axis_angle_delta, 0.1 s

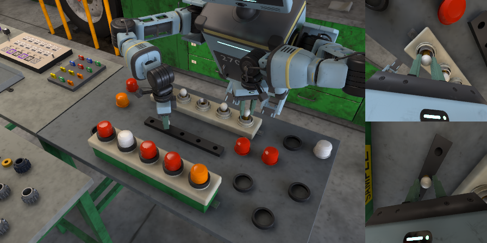R 499 -107 45, 0 0 -100, -76 -65 0, 32. L 322 133 85, 0 0 -100, 64 -77 0, 24. Base. Camera 1087 436 816, -56 -44 -70, -58 81 -4

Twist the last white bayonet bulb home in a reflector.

right position: 0.0 0.0 0.0; rotation: 0.57 -0.78 -0.27 0.1; gripper: 2.0
left position: 0.0 0.0 -0.8; gripper: 1.9
base: 0.0 0.0 0.0
